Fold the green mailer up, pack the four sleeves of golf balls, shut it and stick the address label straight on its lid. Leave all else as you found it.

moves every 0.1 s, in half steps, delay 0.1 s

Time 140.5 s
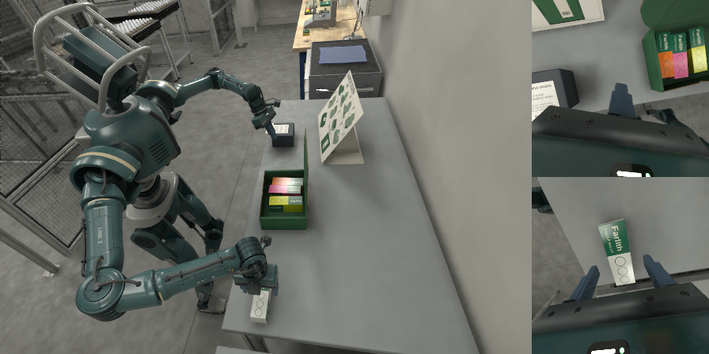C544 R477691326500600500599500487078e407625302 L493664481537591479451500413000e426621551

R500548500500500500460
R500532500499500498468
hold
hold
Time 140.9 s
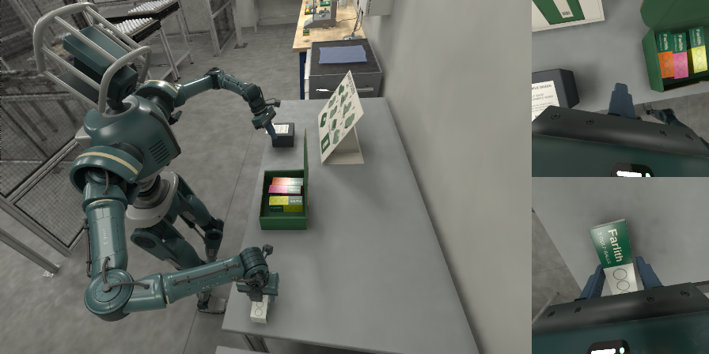C544 R477700326500600500599500486045e407627303 L493664481537591479452500413000e426621551

hold
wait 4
R502496499
hold
hold
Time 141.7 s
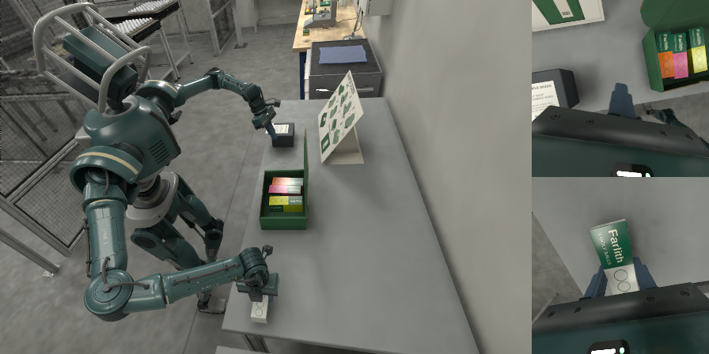C544 R477699326500600500599500486044e407627303 L493664481537591479452500413000e426621551

hold
R501446502
R502396504
R502386514500506500500
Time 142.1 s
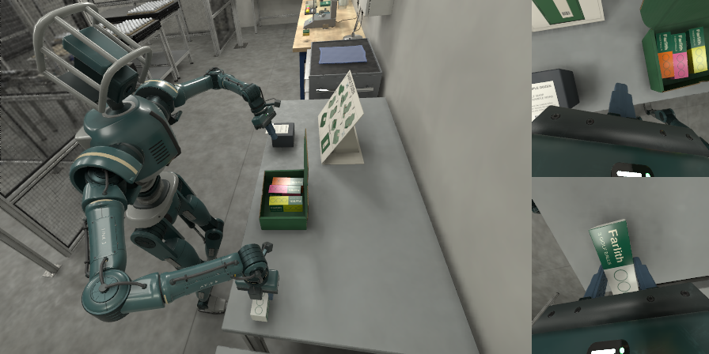C544 R477688326501600500599499486044e406624302 L493664481537591479452500413000e426621551

R506410530501514502500e514476502
R515444555501532502500e532486511
R522476578500548500500
R525494592500554500500
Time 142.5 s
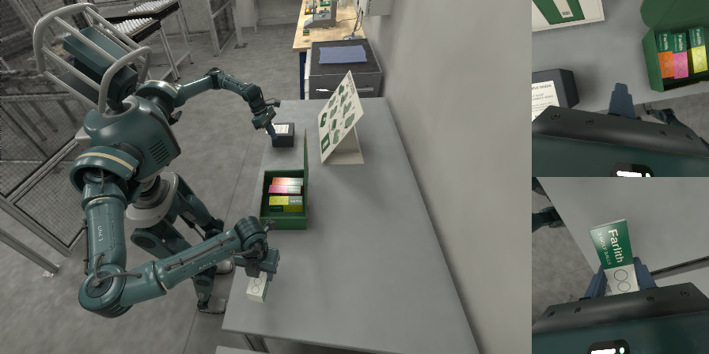C544 R481675340500600500592500460044e412621304 L493664481537591479452500413000e426621551

R524498595500554500500
R524500595500556500500
R526500596500556500500
R526498596500556500500
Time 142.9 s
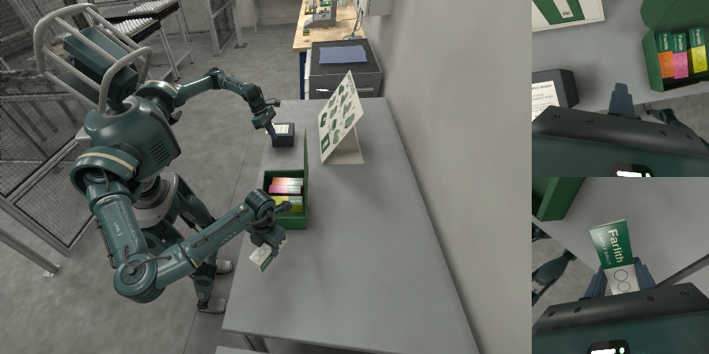C544 R485675357500600500572500430044e425625313 L493664481537591479452500413000e426621551

R526498596499556498500
R526500594499556498500
R526500594502556499500e555504562
R525498597502556499500
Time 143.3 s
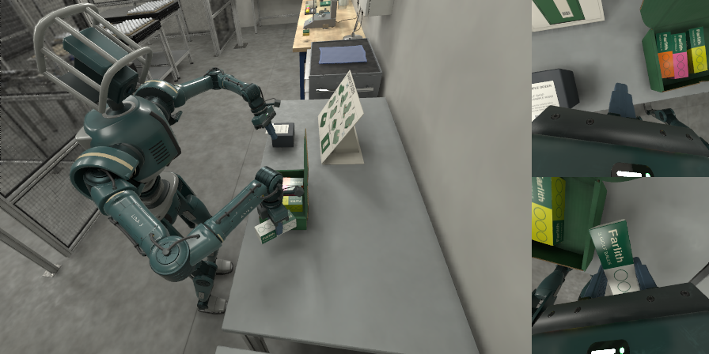C544 R492675381500600500533500405044e438627325 L493664481537591479452500413000e426621551

R524498595500554500500
R524500591499552498500
R522500583499548498500
R514498556500532500500
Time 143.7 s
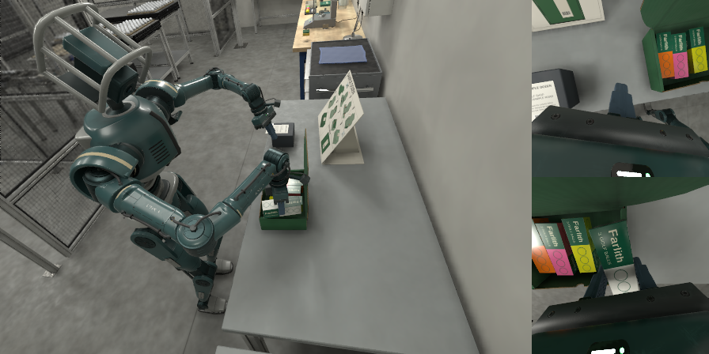C544 R496675399500600500497500400044e447628341 L493664481537591479452500413000e426621551

R507498523502516499500
R503498505
R500500500
hold
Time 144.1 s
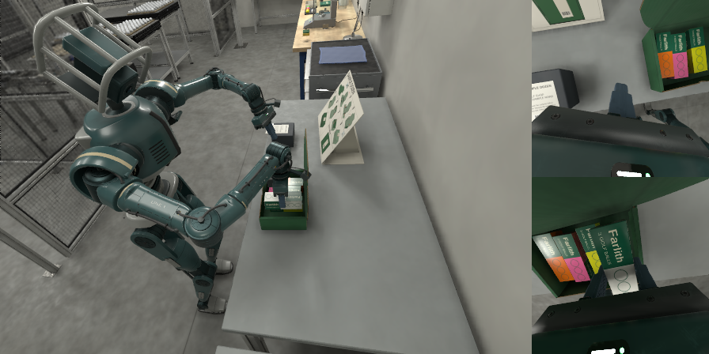C544 R497675401500600500493501400044e448629344 L493664481537591479451500413000e426621551

hold
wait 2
R499500498
hold
hold
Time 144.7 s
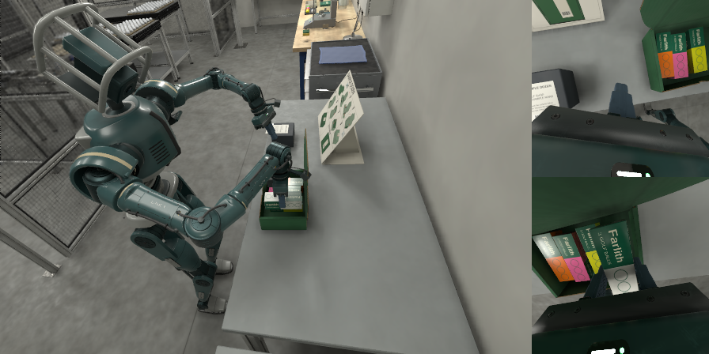C544 R497675400500600500493500400044e448629343 L493664481537591479452500413000e426621551

R498500501
hold
R500506500
R502544504
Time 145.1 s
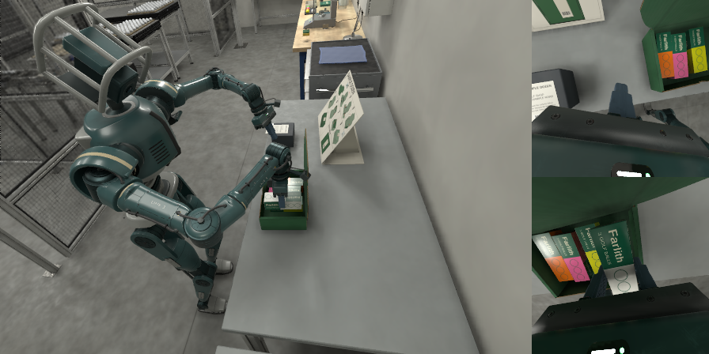C544 R497676401500600500493500400044e448629343 L493664481537591479452500413000e426621551

R502584508
R502592508
R502576504e495526509
R500554500
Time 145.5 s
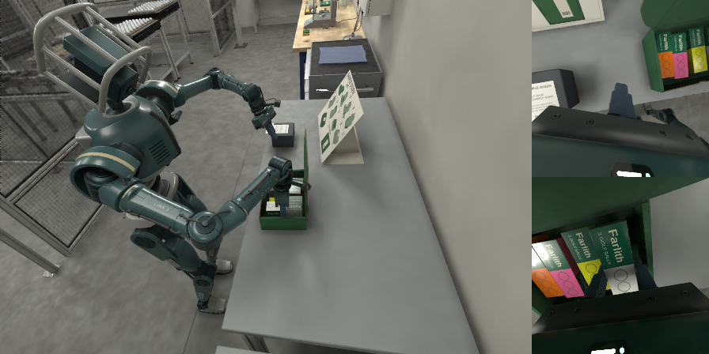C544 R497695402500600500493500400044e447636346 L493664481537591479452500413000e426621551

R499540498500500500515
R500522500500500500507
R498508501
hold
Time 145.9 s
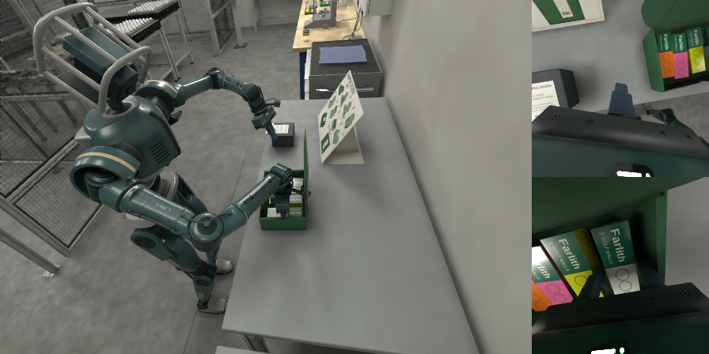C544 R497699402500600500493500400051e446638346 L493664481537591479452500413000e426621551

hold
hold
hold
R500468500
R502434499
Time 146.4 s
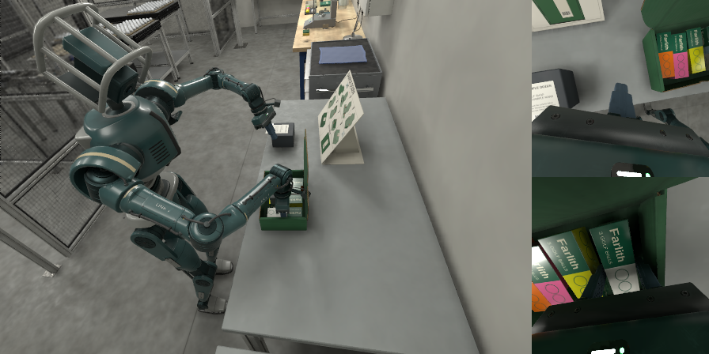C544 R497698402500600500493500400051e446638346 L493664481537591479452500413000e426621551

R501410497
R497408493499498498460
R489422468500490491460
R481442438502482481460
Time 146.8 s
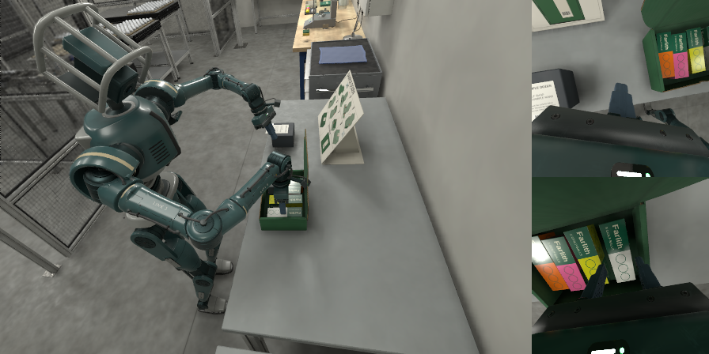C544 R496678399503600500496501400041e447630341 L493664481537591479452500413000e426621551

R474460415504474476460e440480394
R470468406506470471500e420480385
R468472402506470471500
R467472400504470471500
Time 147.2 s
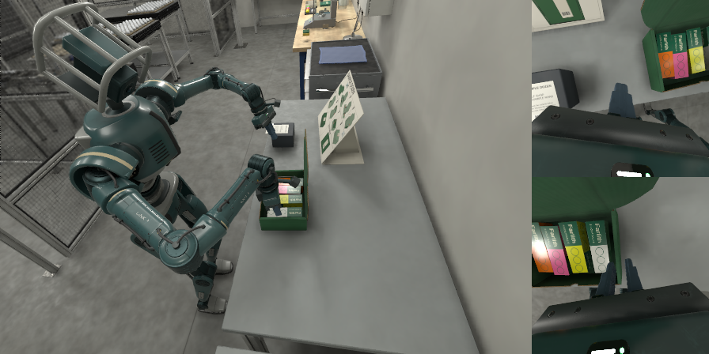C544 R490670379524597506517503401005e430626318 L493664481537591479451500413000e426621551

R468470402504470471500
R469474408504472471500
R481484443503482483500
R493494481502494495500
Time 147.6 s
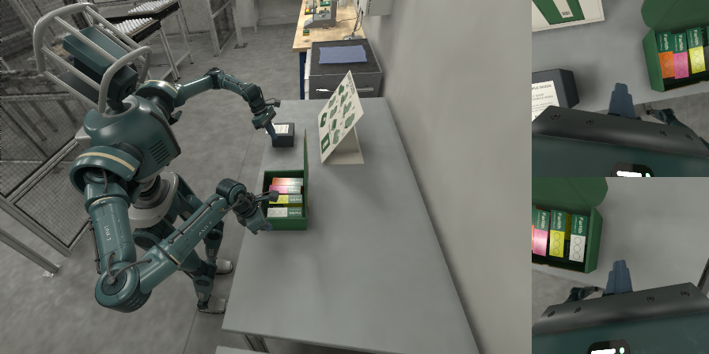C544 R484665362539591514534500406000e408622302 L493664481537591479451500413000e426621551

R503500501
hold
hold
hold
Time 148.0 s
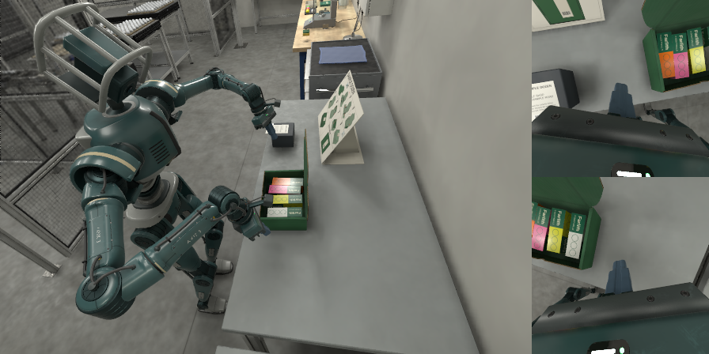C544 R484665361540591515536500407000e408622302 L493664481537591479452500413000e426621551

R518494500509502478500 L498470472518514496540
R542486500516502455500 L494440445536528492540
R571488504519504447500 L491424431546534489540
R601494516519504448500 L491426431547534491540
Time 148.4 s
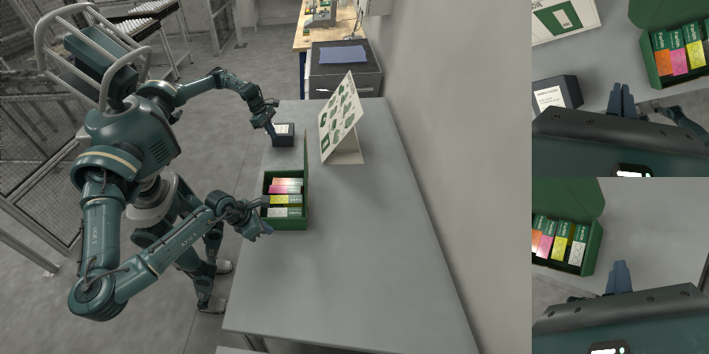C544 R490663361557579520534499406000e402623300 L492656473539592490441516421011e437617542

R627500528519504448500 L495428434545534492540e572442414
R628502527517504452500e551550533 L496426433545534492538e562434408
R579500517511504468500e536534525 L496424431545534492500e550418405
R528498507 L499426429542534491500e531398407
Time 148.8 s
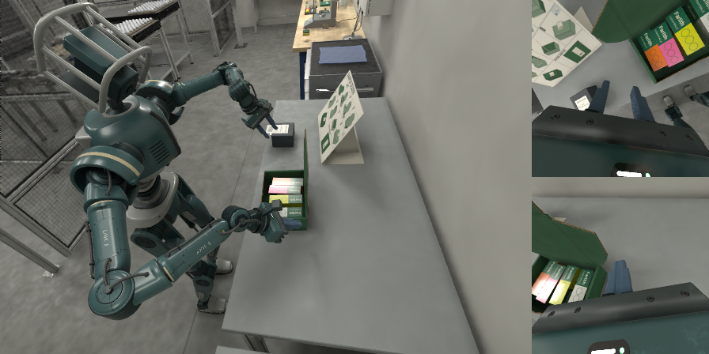C544 R515663366581552527532500405000e411631306 L490641459545589509426543448047e451603523

R503498501 L524436426531538491500e516410419
L554446418517542494500e511444430
L579458411507546497500
L589464408503548496500
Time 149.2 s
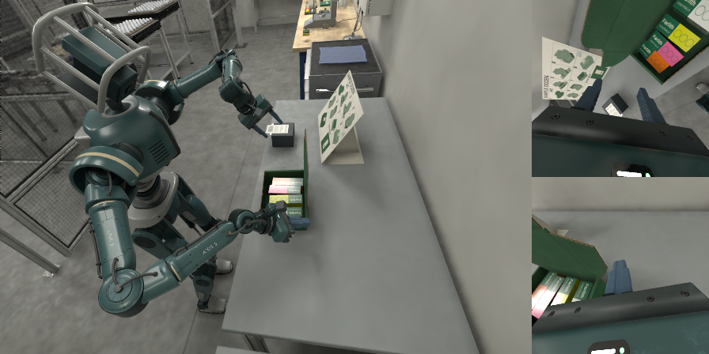C544 R516663367582550527531500405000e411632306 L497628442554583512419555481063e454589507

L585478419498542496500
L578498436498534496500
L565530464499520498500
L554556487
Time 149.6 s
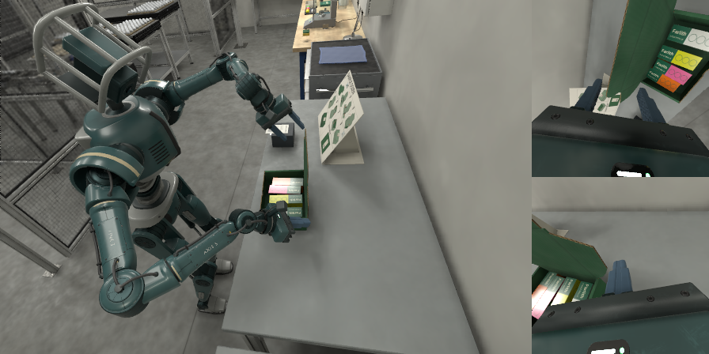C544 R516663367583550527531500405000e411632306 L515626426557582498418557506063e456592496

L549568496497502499500
L543564497498502496486
L520542499498500486500
L496520502496500473479
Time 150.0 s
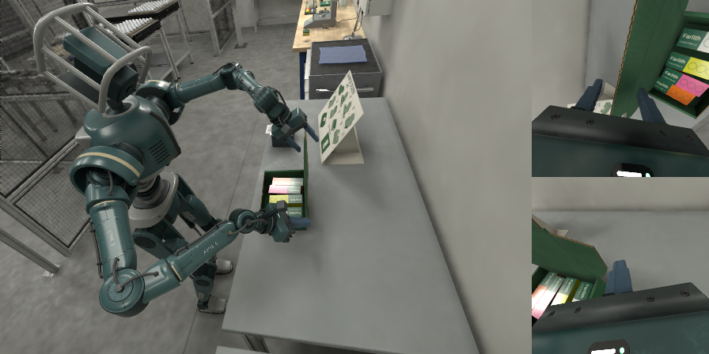C544 R516663367582550527531500405000e411632306 L523639425560580496420560506049e458599495

L484508503497500466500
L483508502497500466485
L487514502499500465500
L492524502498502463490
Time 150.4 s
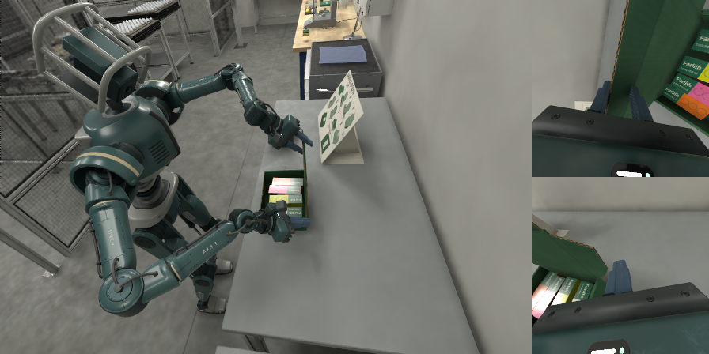C544 R516663367583550527531500405000e411632306 L520638425577564495436577504028e458601501

L496528500497502461490
L497524499499500461490
L502518499499500456500
R502500499 L506510499497500453500
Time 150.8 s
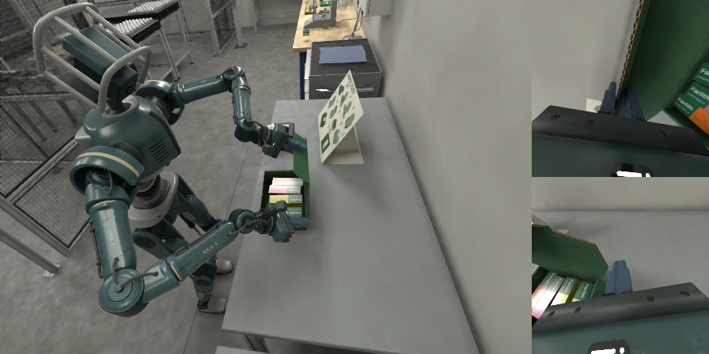C544 R516663367583550527531500405000e411632306 L519642425592540494460592503014e458607502

L508508498496502451500
Re500500500 L510508497498502450500e504536480
L510508497497500448500e503536474
L510506497497500448500
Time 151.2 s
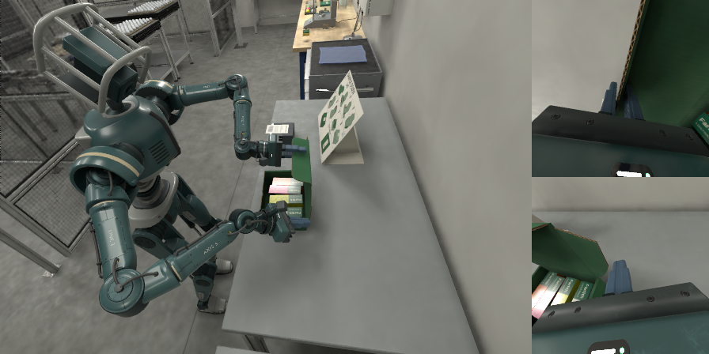C544 R516663367583550527531500405000e411632306 L520644425600500493500600500014e459615498

L510506497498500450500
L508504498497500453500
L504502500499500470500
hold
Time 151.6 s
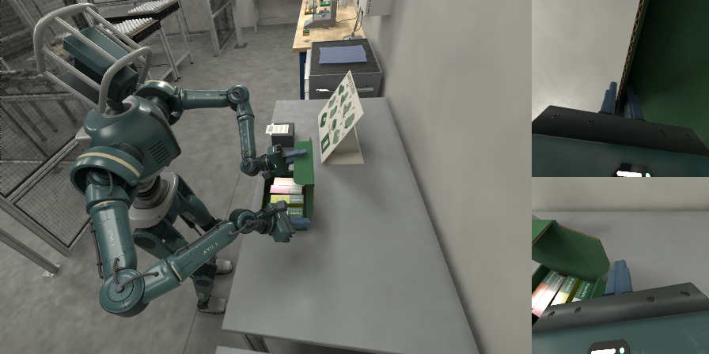C544 R516663367582550527531500405000e411632306 L522645425595470494530595498014e459623492

L501498502499500498500
hold
hold
L499494503502498519506
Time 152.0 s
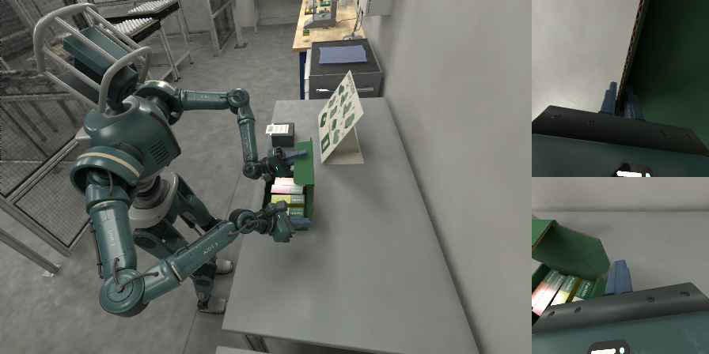C544 R516663367583550527531500405000e411632306 L522645425595470494530595497014e459623492

L493488503503498539514e502458528
L487484504504498545500e501448530
L486490502504498545517e500454527
L487486502504500545500
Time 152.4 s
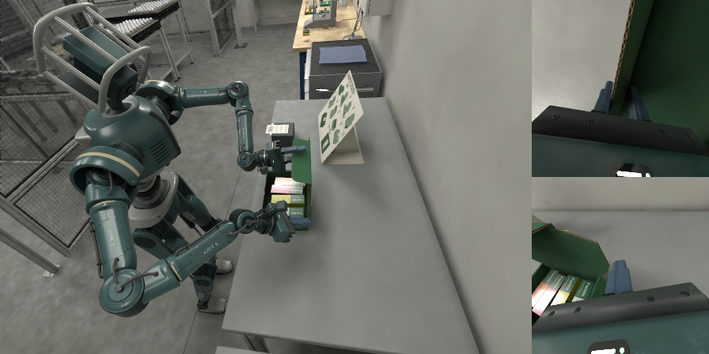C544 R516663367583550527531500405000e411632306 L520642425600495494505600500033e459614498

L489482501503500543515
L490480503503498543500
L489482510502498541500
L493488554501500526500
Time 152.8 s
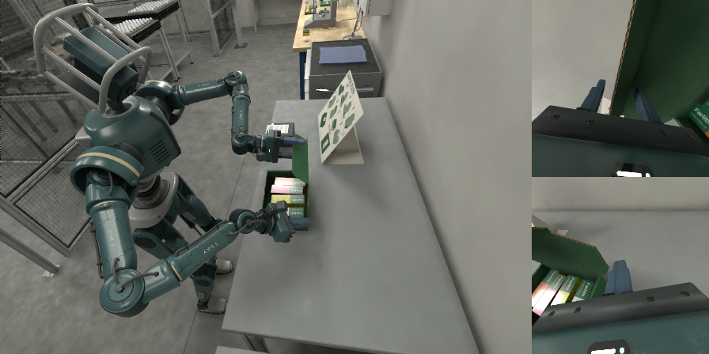C544 R516663367583550527531500405000e411632306 L517638426595530494470595502052e458606503

L496494602e470482599
L498500623e458486611
L498502614496498502460
L497514586480494510460
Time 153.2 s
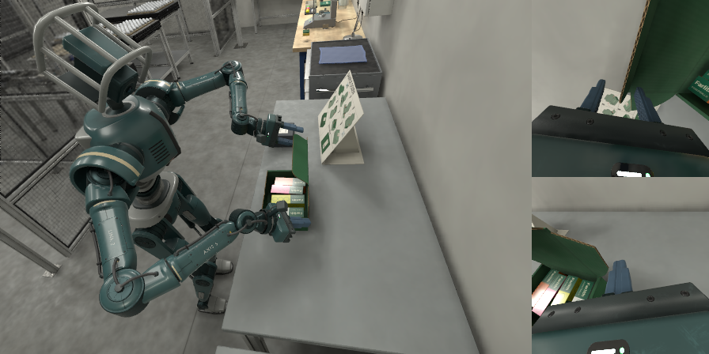C544 R516663367583550527531500405000e411632306 L516637449594534494466594501049e450604525

L497522562460490515460
L495528545451486517460
L496530538449486518500
L495532531449486518500
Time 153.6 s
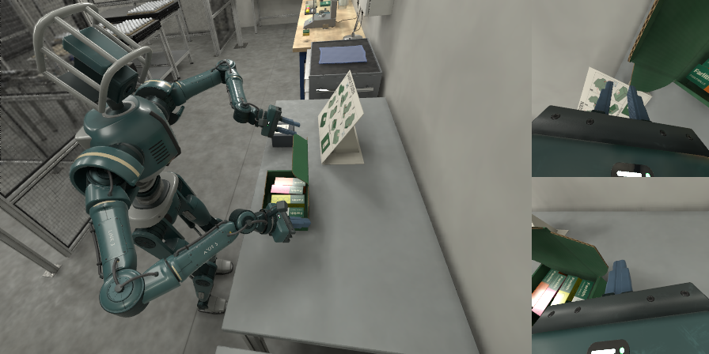C544 R516663367582550527531500405000e411632306 L515641459590541490457586473018e442610537

L495532531449486518500e468522535
L499532530449486518500
L501532526449488518500
L511536519450488520500
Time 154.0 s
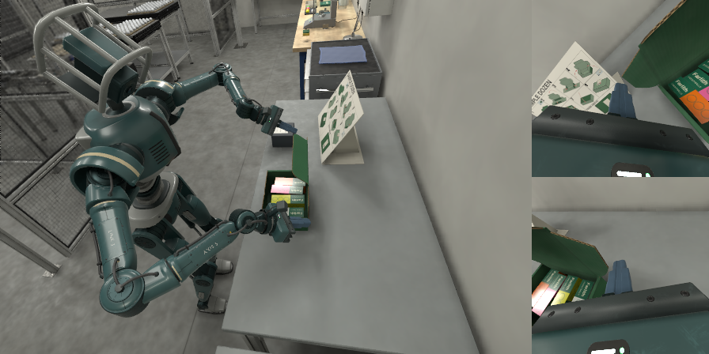C544 R516663367582550527531500405000e411632306 L515648466586548481451563439000e435615544

L520538515450486520500
L525542510451486517500
L527542509451486517500
L526540507451488517500
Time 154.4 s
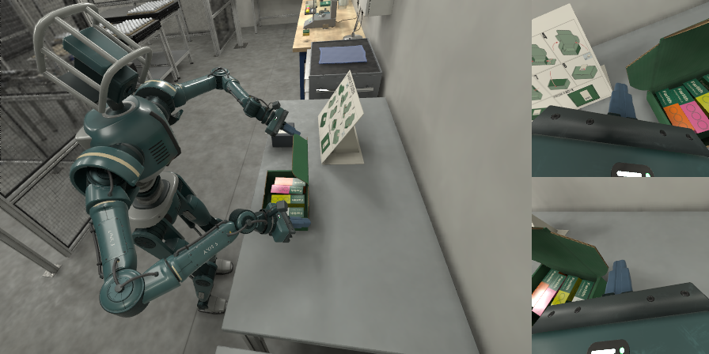C544 R516663367583550527531500405000e411632306 L520657469580551469452524415000e432622546

L523534507456488515500
L513524505471492509500e497512499
L505510502487498504500
L503502501496500502500
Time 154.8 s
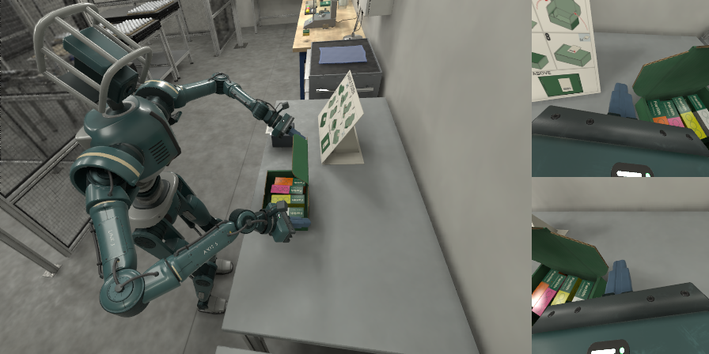C544 R516663367583550527531500405000e411632306 L523662470578550462456500410000e431625547

hold
hold
hold
R516500515500502500500 L510500489
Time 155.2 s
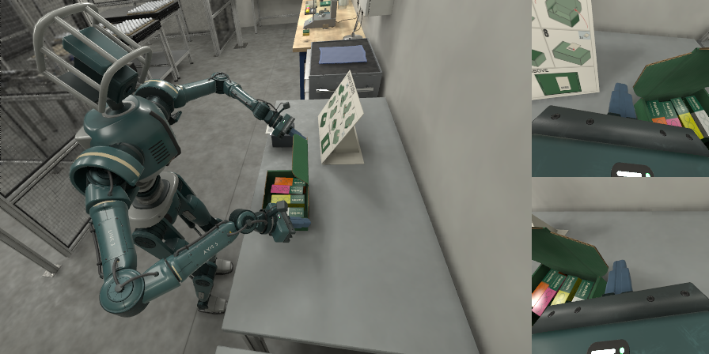C544 R516663367583550527531500405000e411632306 L524662470578550462456500410000e431625546

R529500528500504500500 L520500477500502500500
R521500530500504500500 L527500474500504500500
R500500522 L524500475500504500500
R487500515 L507498479
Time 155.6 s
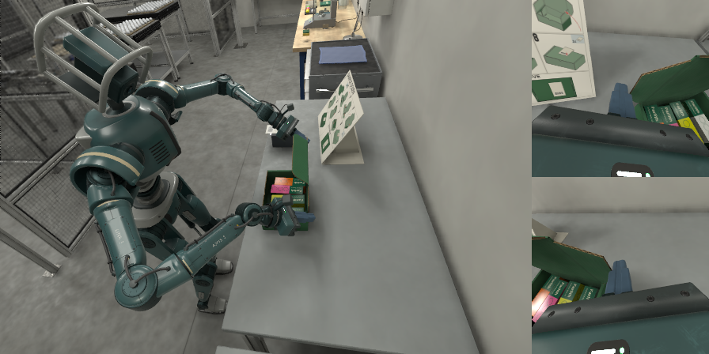C544 R519663372583550525528500404000e416635310 L529662465577550460455500411000e436625542

R485500510 L493498481
R478502509 L488500488
R469504510 L485500492
R467506514 L476502492
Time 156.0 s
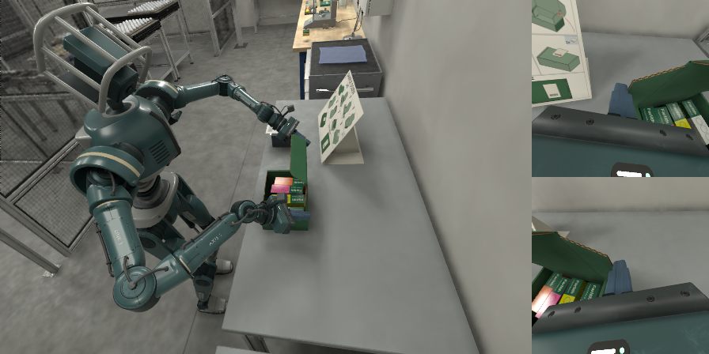C544 R515663373583550524528500404000e414635309 L527662463577550461455500411000e436626542

R468508516 L466504490
R467508523 L463506489
R464510531 L462508485
R471508536 L461508479
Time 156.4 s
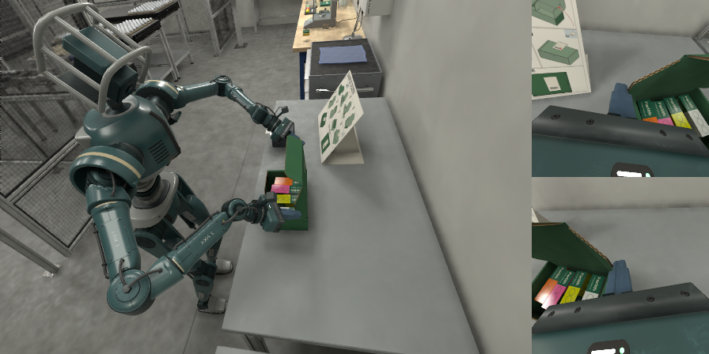C544 R508664377584550524528499404000e411637308 L520663463578550462455501411000e433628544

R478506537 L460508473
R490504525 L466508467
L473508467
R502504504 L484504477
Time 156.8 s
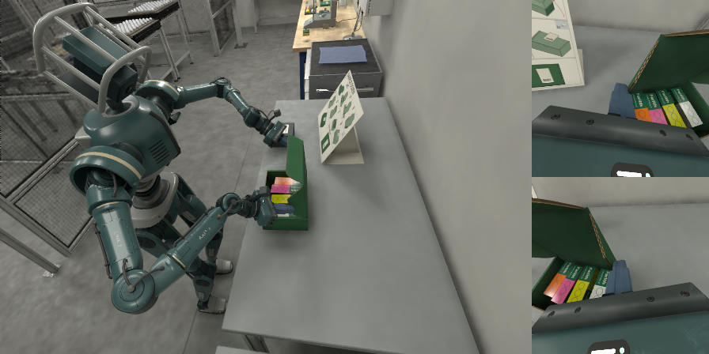C544 R505665381583550524528500404000e412638309 L513664458577550461455500411000e433630544

L495502489
hold
hold
R506500499501482502514 L505500497500520500514e498474510
R510496497499464503524 L510498497501536502524
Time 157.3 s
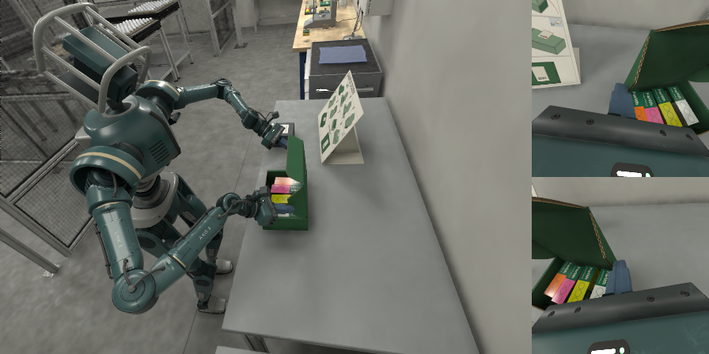C544 R505665382582550529533500406001e412637308 L512664456575550457450500414000e433629544

R513492494500460500500 L512494503501540502500
R510490497502464499525 L507494501499540503528
R508490498502470499500 L504494500498532501500e513432496
R505492502502478499500 L504494498498522501500
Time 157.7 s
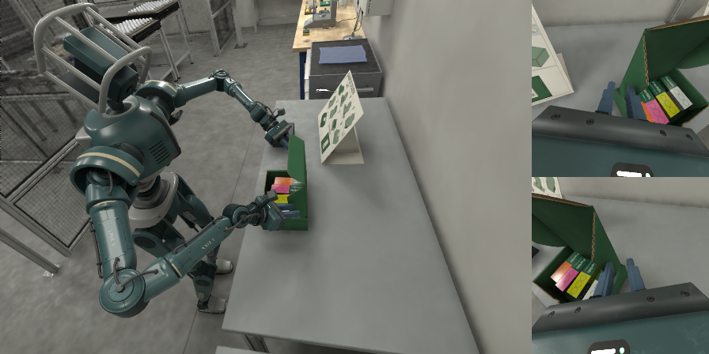C544 R507664381572550547554500416032e411629305 L515663457562550440430500428030e434616546

R504496503500484500500 L501498497501516502500
R504498503500486500500 L501500497501516502500
R504498503500486500500 L502498495500514500500
R504498503500486500512 L502498495498514501511
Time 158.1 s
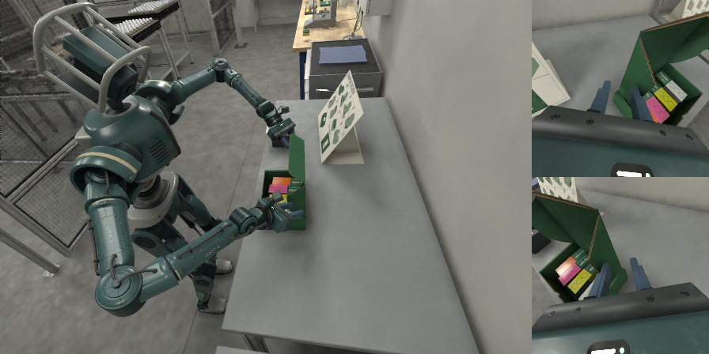C544 R509663381566550556565500424034e413626305 L516662456554550433422501438035e436609544

R504498505500480500500 L503496492498522501500
R507498505500470500500 L504496489498534501500
R508496507500464500506 L503494488498538501507
R508494512502464499500 L504492485497536499500
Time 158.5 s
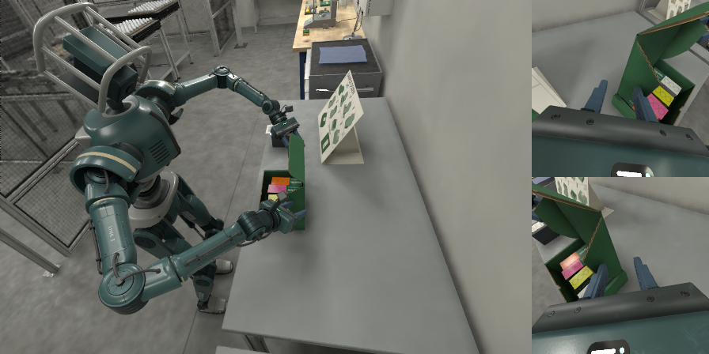C544 R510662381553551568579500438052e415628307 L517662456539551423411500454052e436622542

R506490517502464499506 L503488483497534499506
R506492517500466500500 L503490483500534500500
R505492520501470497500 L500490478499532498500
R501492529500474491500 L496490469498526492500
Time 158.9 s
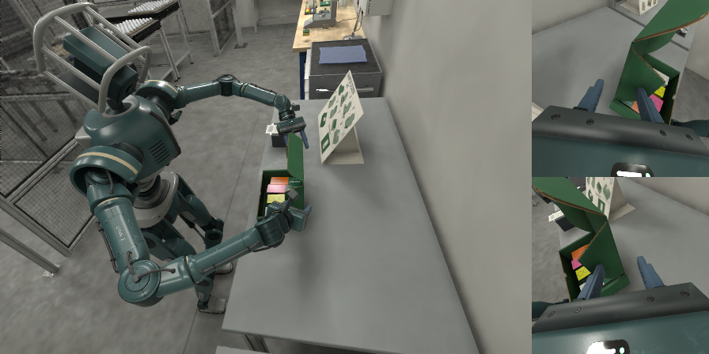C544 R512661384537550578590499457058e422632313 L518660453522550416403501475058e442626535

R498490537498480487496 L493492463498520487496
R498490541498482486500e521500516 L491492462499518485500e516500479
R490496534498486481488 L483498468499516480484
R469508519496492473500 L465508483498508472500
